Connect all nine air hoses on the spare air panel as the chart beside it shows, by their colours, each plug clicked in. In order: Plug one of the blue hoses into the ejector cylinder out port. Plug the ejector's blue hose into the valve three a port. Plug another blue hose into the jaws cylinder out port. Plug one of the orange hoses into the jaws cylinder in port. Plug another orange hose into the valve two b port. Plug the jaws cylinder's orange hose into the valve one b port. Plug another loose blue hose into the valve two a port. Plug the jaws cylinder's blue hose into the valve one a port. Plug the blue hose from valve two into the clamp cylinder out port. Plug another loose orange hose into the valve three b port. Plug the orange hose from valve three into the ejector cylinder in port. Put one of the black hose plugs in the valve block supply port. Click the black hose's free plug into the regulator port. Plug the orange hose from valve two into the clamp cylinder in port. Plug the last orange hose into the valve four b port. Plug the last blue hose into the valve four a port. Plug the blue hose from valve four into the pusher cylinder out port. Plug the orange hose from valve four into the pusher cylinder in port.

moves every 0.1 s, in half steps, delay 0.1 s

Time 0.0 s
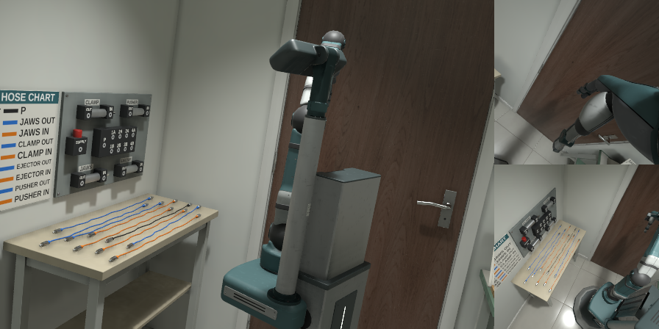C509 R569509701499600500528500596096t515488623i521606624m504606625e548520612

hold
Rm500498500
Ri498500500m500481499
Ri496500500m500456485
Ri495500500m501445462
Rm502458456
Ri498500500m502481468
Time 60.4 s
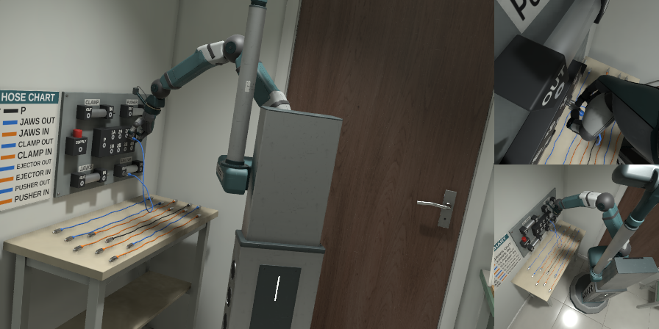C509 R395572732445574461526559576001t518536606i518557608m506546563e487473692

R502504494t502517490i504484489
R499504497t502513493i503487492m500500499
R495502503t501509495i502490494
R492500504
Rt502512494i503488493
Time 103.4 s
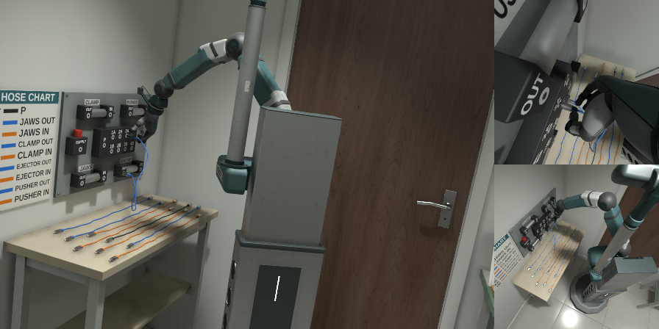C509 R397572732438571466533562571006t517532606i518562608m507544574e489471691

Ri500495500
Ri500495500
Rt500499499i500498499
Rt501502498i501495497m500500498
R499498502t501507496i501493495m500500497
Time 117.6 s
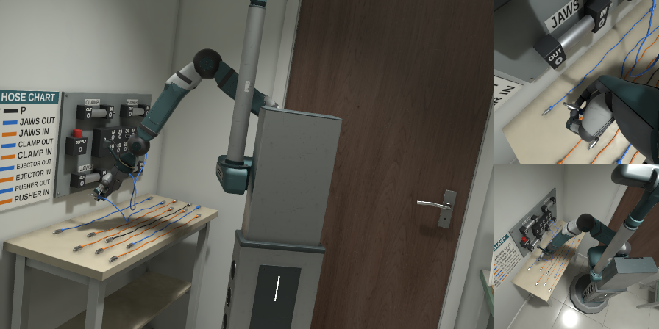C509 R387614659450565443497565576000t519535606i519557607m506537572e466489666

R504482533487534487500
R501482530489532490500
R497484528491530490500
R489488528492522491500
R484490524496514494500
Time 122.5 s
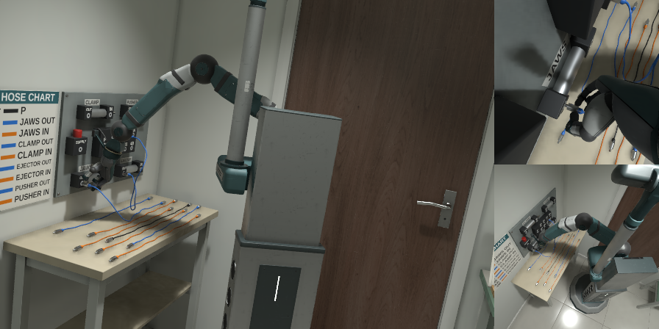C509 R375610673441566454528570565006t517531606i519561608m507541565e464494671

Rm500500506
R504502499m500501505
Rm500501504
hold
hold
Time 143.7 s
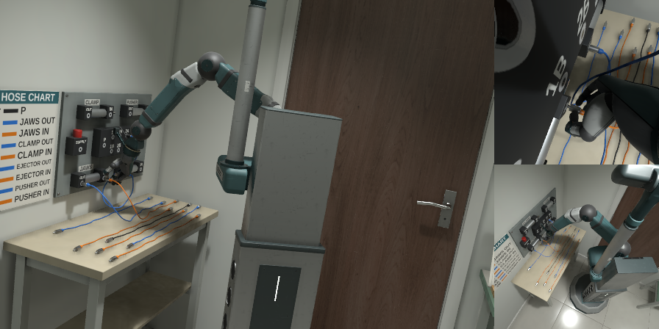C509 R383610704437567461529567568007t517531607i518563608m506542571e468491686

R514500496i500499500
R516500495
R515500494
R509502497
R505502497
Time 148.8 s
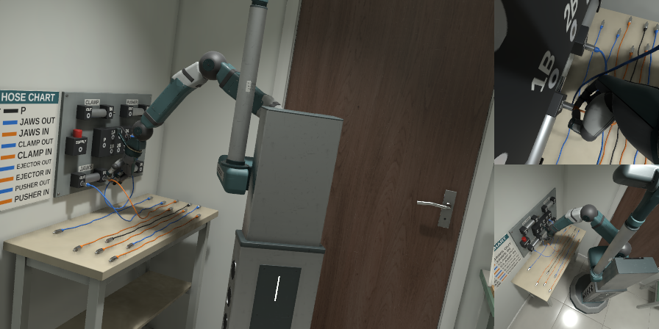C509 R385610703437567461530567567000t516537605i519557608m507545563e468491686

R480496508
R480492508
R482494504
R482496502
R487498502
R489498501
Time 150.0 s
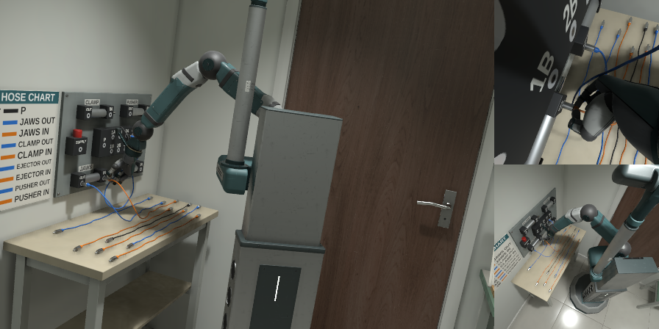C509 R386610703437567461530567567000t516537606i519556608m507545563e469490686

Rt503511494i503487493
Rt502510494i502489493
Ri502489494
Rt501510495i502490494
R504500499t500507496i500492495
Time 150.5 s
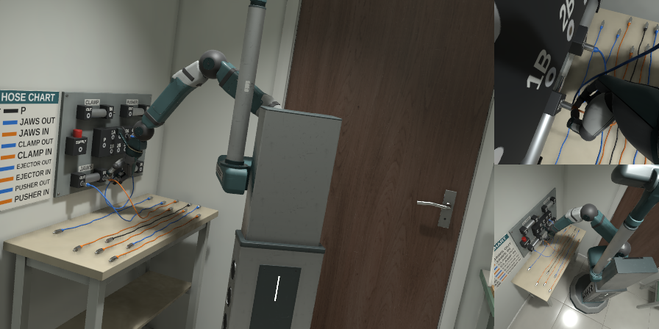C509 R386610703437567461530567568000t518536606i521556609m507545563e469490685

Rt500502499i498497498
Rt500499500i500501500
Rt500497500i500504500
Rt500494500i500506500
Rt500491501i499510500m500499505
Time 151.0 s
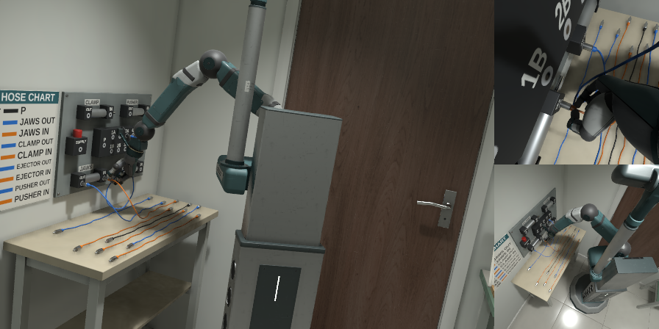C509 R387610703437567461529567568002t517534606i519558608m507545563e469489685

Rt500495501i499507500m500499506
Rt500498500m500500506
Rm500500506
Rm500500505
R502498501m500499504
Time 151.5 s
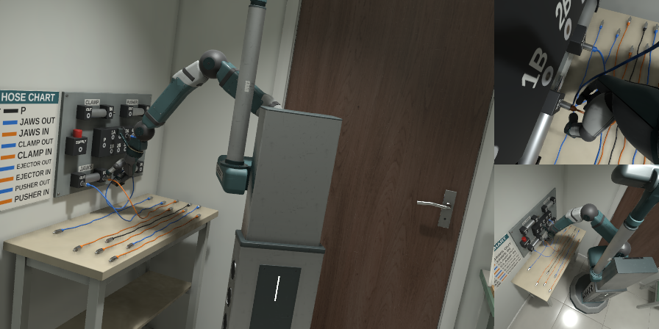C509 R387610703437567461529567568012t517528606i518566608m507544571e469490685

R509490505500502500500
R518482508
R536480506
R555484499502498501500
R573488491506488502500
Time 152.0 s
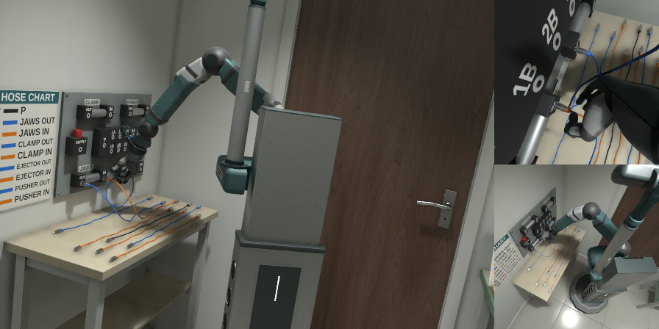C509 R391607704436567462530567567011t517528606i518566608m507543574e472486686

R585492486510480501500
R585494491514474503500
R582496496516468501500
R580496500519468500500
R581498504521468501500
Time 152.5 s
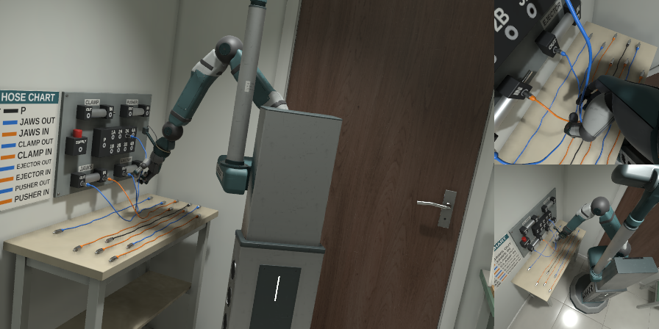C509 R413605702443570457514560579011t517528606i518566608m507543574e482475685

R584498513521470501500
R587498523523472499500
R587500536526474498500
R588502546527476496500
R583504560529478495500
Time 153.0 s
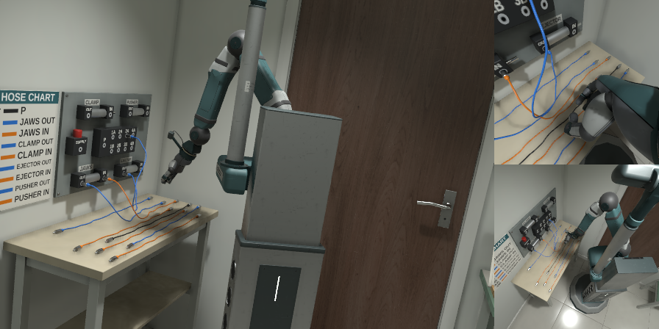C509 R439605708456580460488539591011t517528606i518566608m507543574e493469691

R578506570530480493500
R568506580530482491500
R560508586531482489500
R550508591530482487500
R538508593528482484500
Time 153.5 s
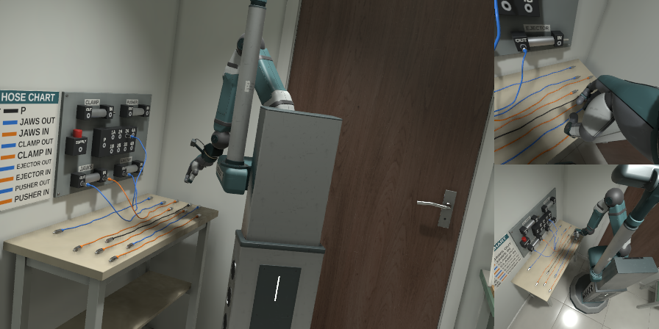C509 R458607728469592478472514595011t517528606i518566608m507543574e500470702

R531510591527482484500
R524510584524484485500
R519506570516494491500
R514504553
R509504530503504499500
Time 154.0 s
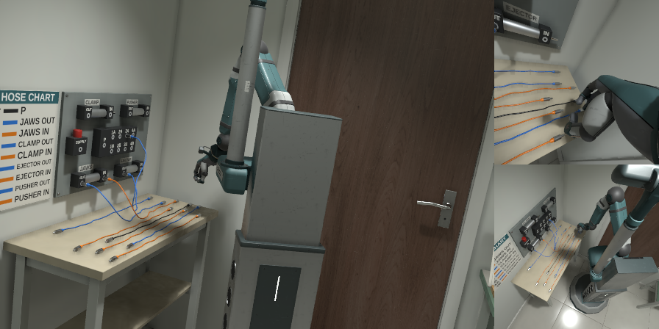C509 R465609750482598493461499592011t517528606i518566608m507543574e503474711

hold
hold
hold
hold
B499500500
B492500505
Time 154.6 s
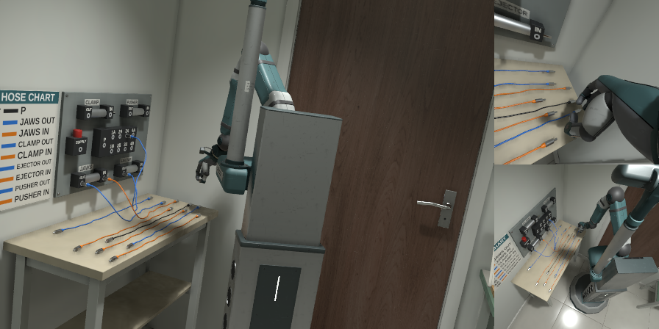C509 R466610753482598494462499593011t517528606i518566608m507543574e503474712

B478500512
B464499521
R501496492 B453499528
B446498530
B443498531
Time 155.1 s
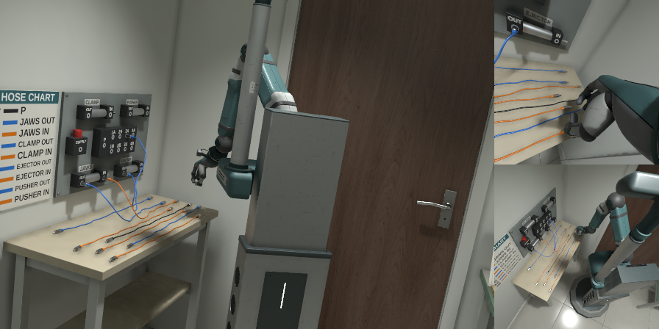C509 R462610730482598492456499590011t517528606i518566608m507543574e503474688

R501498498 B446499529
B453499525
B465499521
B479499513
R498502506 B494500506
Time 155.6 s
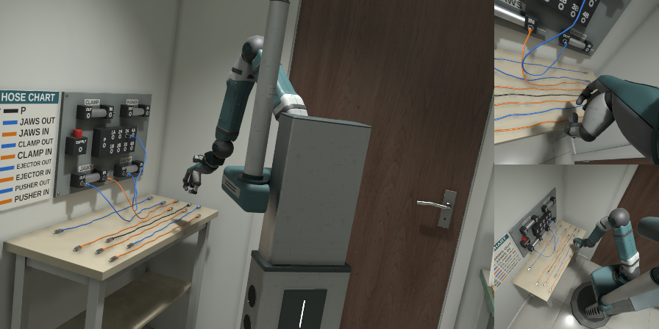C509 R460609698483598491448499585011t517528606i518566608m507543574e504474663

B509500514
R499502504 B521500532
R498502499 B528501547
B529501551
B525501543
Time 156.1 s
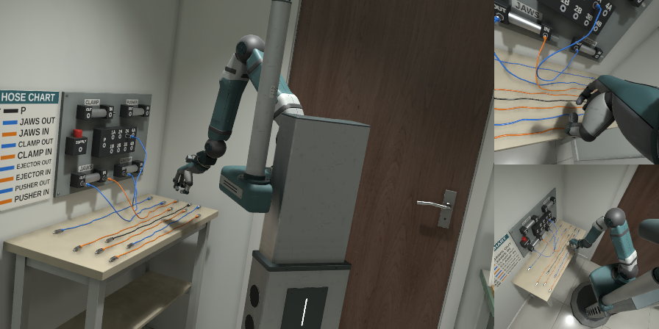C509 R448610696484598489439499579011t517528606i518566608m507543574e494474667

B515500526
hold
R503498499
hold
hold
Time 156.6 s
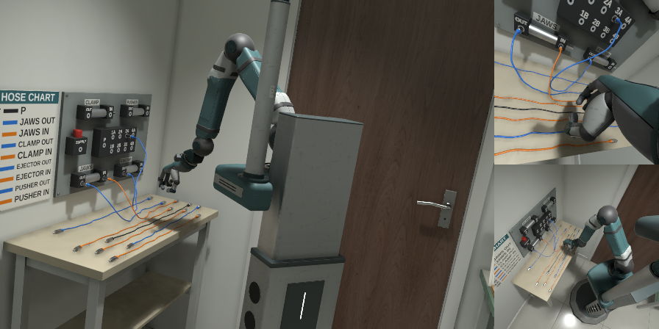C509 R441609694485598488434499575011t517528606i518566608m507543574e490474668

hold
hold
R519502506500504500500
R537506517503506499500
R547512537512500496500
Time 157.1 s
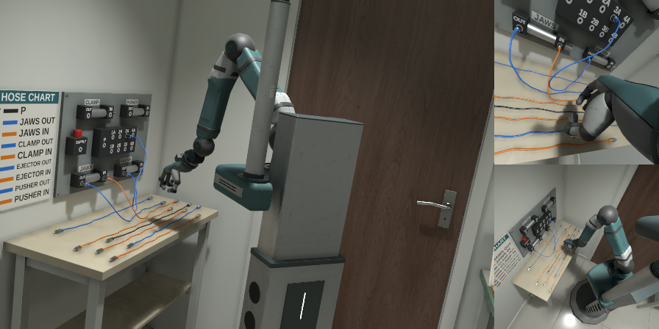C509 R444610695485598489435499576011t517528606i518566608m507543574e491474669

R548518558522492492500
R541522573527486488500
R532526580528484486500
R523526584528484484500
R515526581528482484500
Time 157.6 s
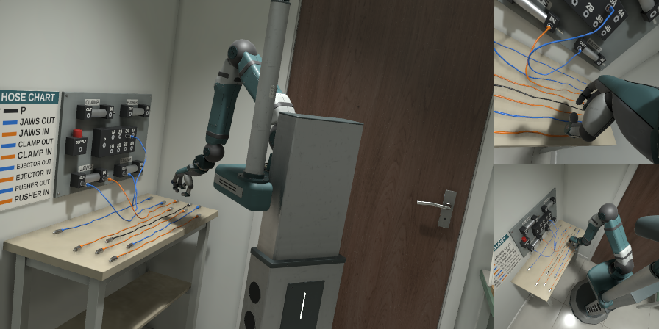C509 R454616713494599509427490568011t517528606i518566608m507543574e492481681

R506528578527480484500
R496528575527480484500
R485526571526478486500
R476526564524478485500
R469526555522478484500
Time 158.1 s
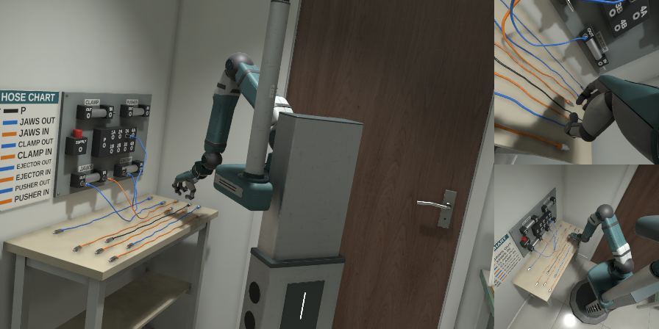C509 R453623734505594533414487549011t517528606i518566608m507543574e490492690

R463524549522476484500
R457522540522476486500
R454520531519478487500
R454518523515482492500
R461514516509488497500
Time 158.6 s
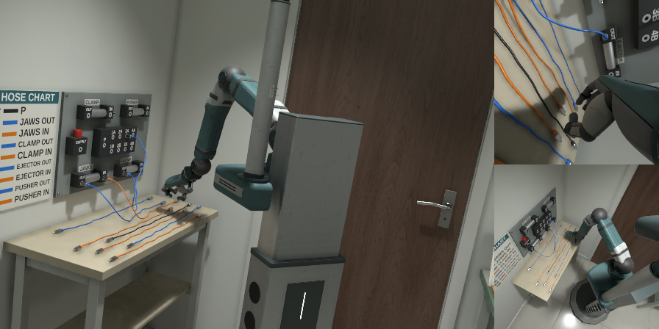C509 R442629747508585552404493527011t517528606i518566608m507543574e485502693

R476506509
R491502501500498500500
hold
hold
hold
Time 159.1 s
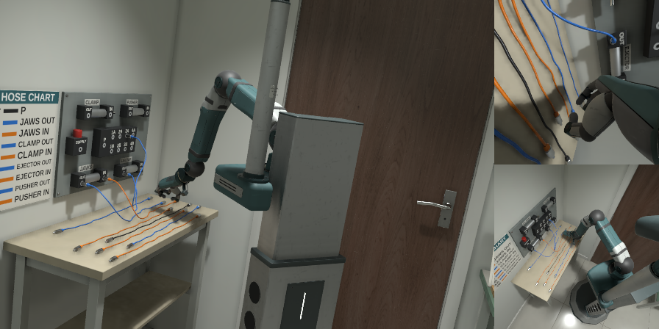C509 R437631748507584554403493523011t517528606i518566608m507543574e484504694

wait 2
R503512509500502500500
R505526516
R507538523500504500500
R508546526500506500500
R508542522
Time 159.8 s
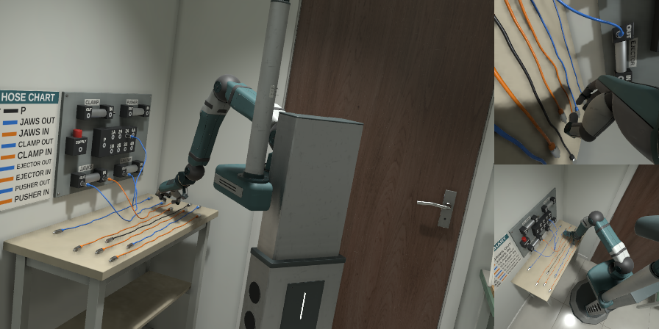C509 R439637752508584554404493526011t517528606i518566608m507543574e484512697

R506534515500502500500
R504524508
R501516504
hold
hold
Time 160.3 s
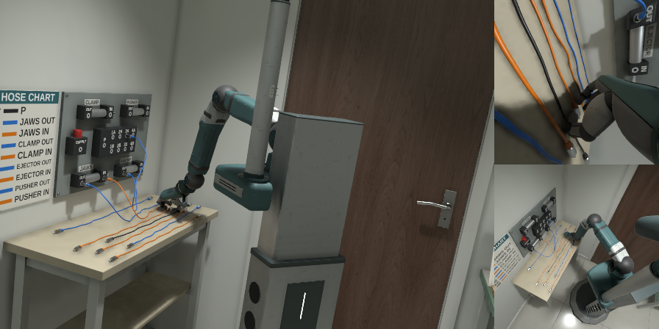C509 R440645755509584554404493527011t517529606i518566608m507543574e483518699

Rt501505501i500495500
hold
Rt501504500i501495500
Rt501502500i501495500
Ri501495500
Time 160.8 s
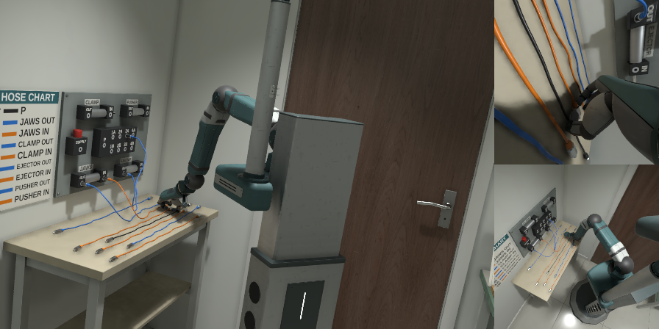C509 R440644755509584554404493527005t517532606i518561608m507543574e483518699

Rt500502500i500495500
Rt501501499i500497498
Rt501508496i501492495m500500498
Rt502513493i503487492m500500497
Rm500500497
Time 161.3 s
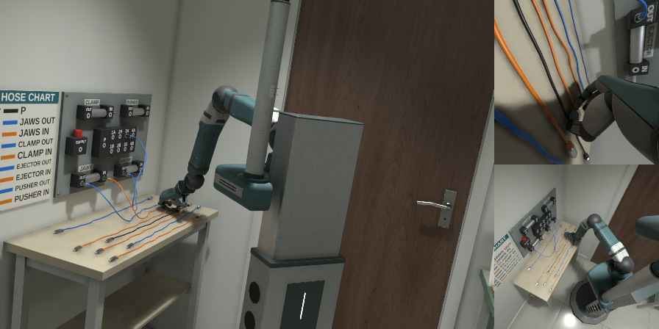C509 R440645755509584554404493527002t517533606i518557608m507543573e483518699

Rt502514493i503486492m500500497
Rt502513493i503487492m500500497
Rt502515492i503486491m500500497
Rm500500497
Rm500500497
Ri503485491m499496501
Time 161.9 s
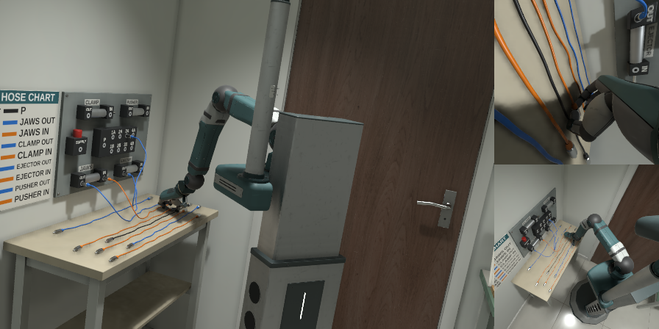C509 R440644755509584554404493527002t517534606i519557608m507543567e483518699

Rm499497502
Rm499497502
Rm500497503
hold
Rm500498503
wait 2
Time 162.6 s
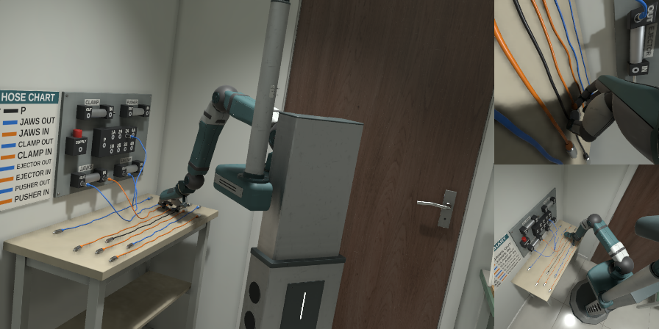C509 R440644755509584554404493527000t516534607i518557608m506537572e483518699

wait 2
R509496497500502500500
R522488492
R534474488
R542464480501500496500
R553452469503494486500
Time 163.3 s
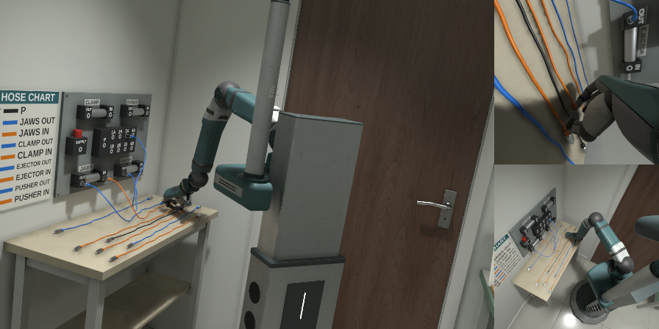C509 R446639752511583554404494528000t517534607i518557608m506537572e486511699

R557442462503486478500
R553436456504480474500
R543434453505476472500
R529436453504474474500
R518436453504474476500
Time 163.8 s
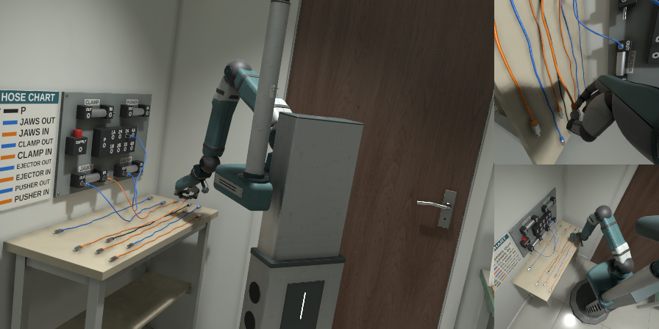C509 R458622740518577561402515510000t517534607i518557608m506537572e492490690

R505440453503472478500
R494442454503470478500
R487444458503470478500
R480448459503470480500
R473452461504468482500
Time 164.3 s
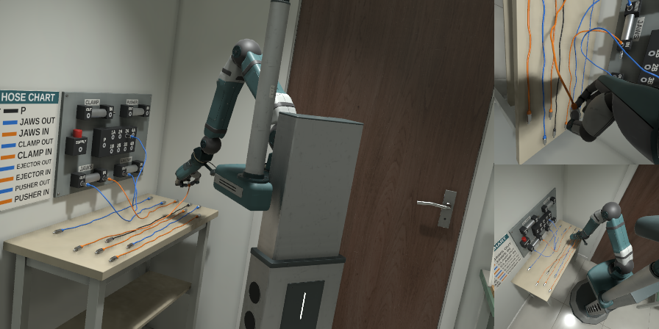C509 R457606728515571569407534484000t517534607i518557608m506537572e497474677

R467454461504468482500
R463456465504468482500
R458460469503468484500
R455462472503470484500
R453464471503468484500
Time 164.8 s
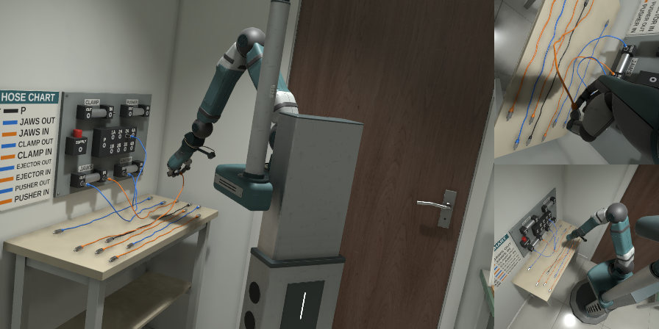C509 R446595719504567574423549459000t517534607i518557608m506537572e499467666

R448466474505468485500
R444468477505468485500
R441470480503468484500
R440474484505468485500
R435476487505468485500
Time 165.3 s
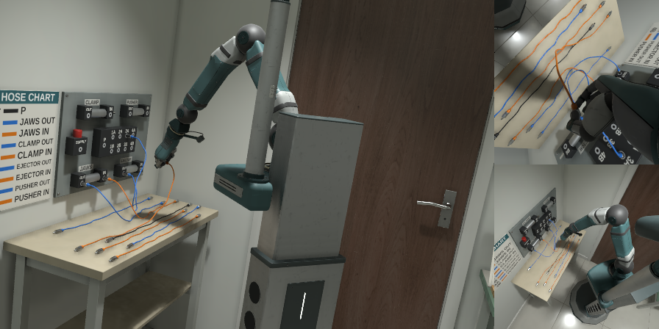C509 R430586714490564576447561441000t517534607i518557608m506537572e497466661

R431478492504468487500
R429480497504468487500
R428482501505468485500
R424486506504470487500
R425490511504474489500
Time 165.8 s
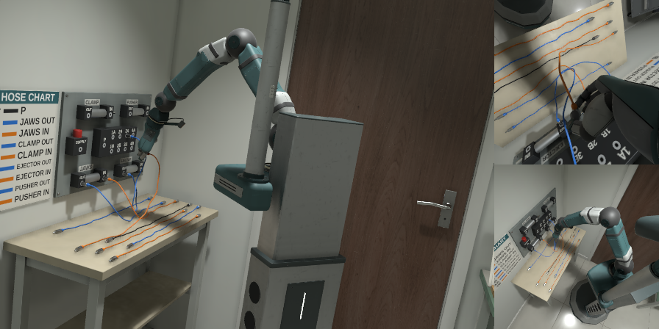C509 R410580714476563574476570432000t517534607i518557608m506537572e488472662

R437494513502484494500
R454498512501494498500
R477498507
R493500502
hold
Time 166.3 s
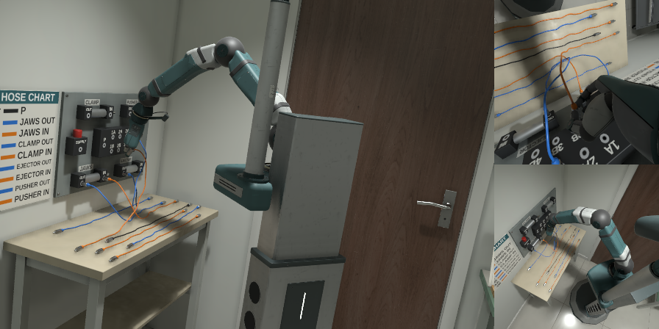C509 R399580716472563572483571431000t517534607i518557608m506537572e482478664

hold
hold
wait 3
R492506512501502503500
R484516524503504505500
R479522531502504507500
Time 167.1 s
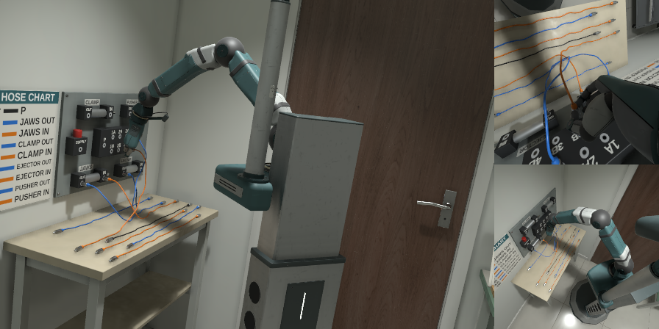C509 R399580717472563573482571432000t517534607i518557608m506537572e482479664

R477520532502504507500
R480514523503504505500
R485506512
R490500505
R493498502
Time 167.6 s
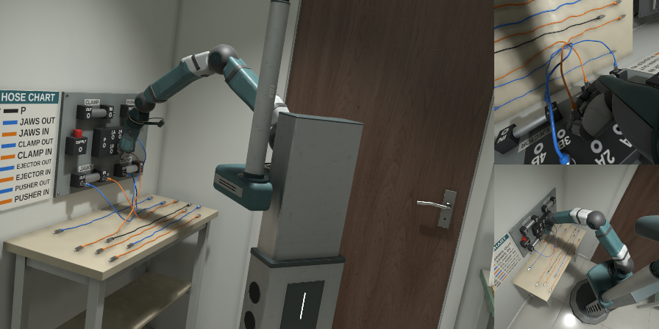C509 R393585724472560575476571434000t517534607i518557608m506537572e477485668

R493500502500500500500
R493500502
R495500503
R495498503
hold
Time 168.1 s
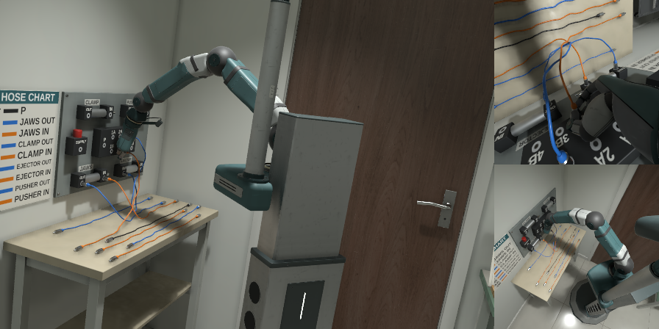C509 R392585724472560575477571434000t517534606i518557608m506537572e477487668

hold
hold
R503496499
R508496496
R506496496
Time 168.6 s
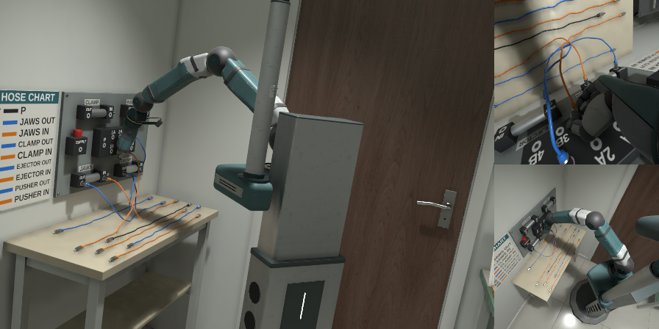C509 R392585724472560575476571434000t517534606i518557608m506537572e477486668

R501496496
R498498499
R495500503
R493500502
hold
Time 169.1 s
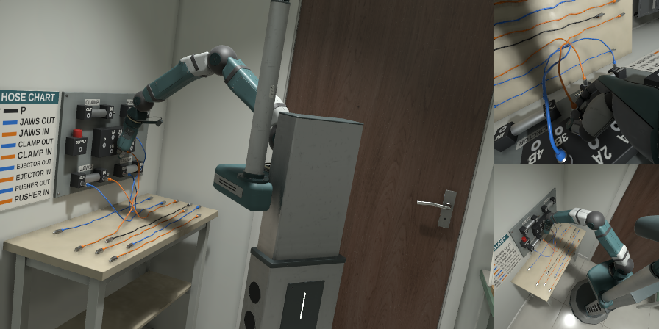C509 R392584724472560575476571434000t517534606i518557608m506537572e477486668

R495498503
hold
hold
hold
R502498501
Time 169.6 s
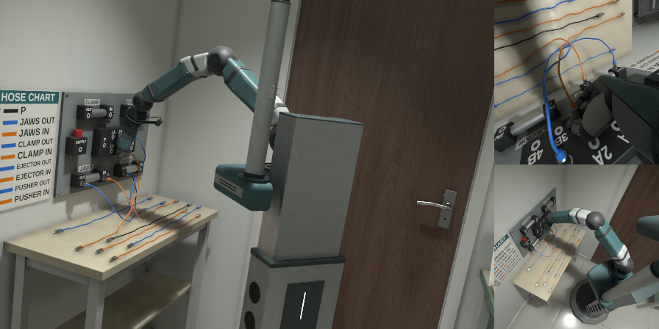C509 R391584724472561575477571434000t518534606i518557608m506537572e477486668

R507498498
R506502500
R503506503
R499506504
R495502503
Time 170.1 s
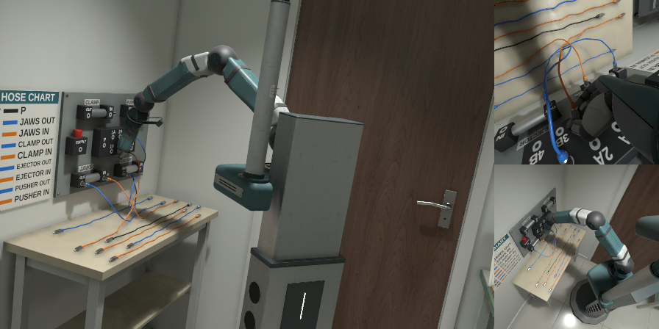C509 R392585724472560575476571434000t517534606i518557608m506537572e477486668

R495498503
R495498503
hold
R496498501
hold
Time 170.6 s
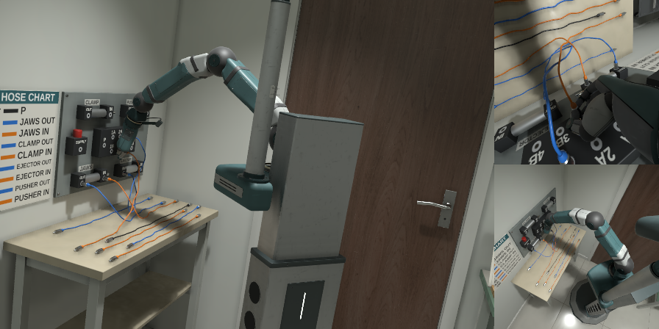C509 R392585724472560575477571434000t517534606i518557608m506537572e477487668

hold
R502498501
R507498498
R509502499
R504504501
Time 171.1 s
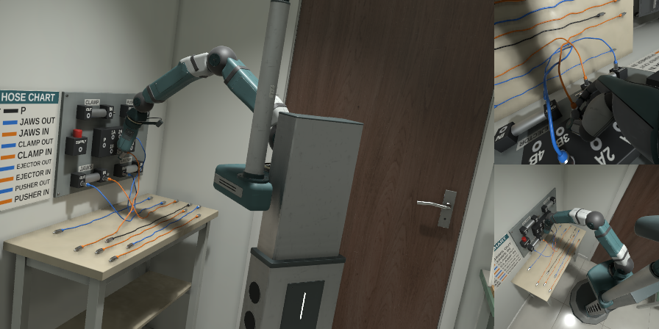C509 R392585724472560575476571434000t517534606i518557608m506537572e477486668

R499502504
R494500504
R493500502
R496500501
R497500501
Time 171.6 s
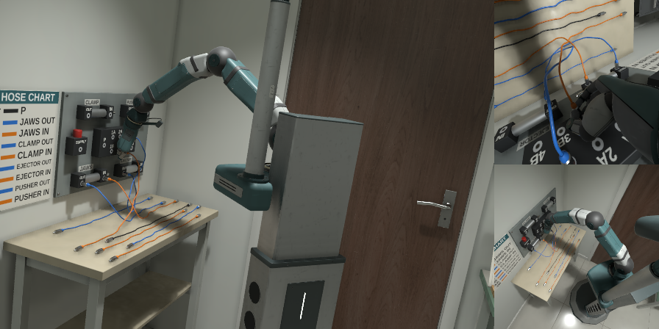C509 R392585725472560575476571434000t517534606i518557608m506537572e476487668

hold
hold
hold
R503498497
R508498494
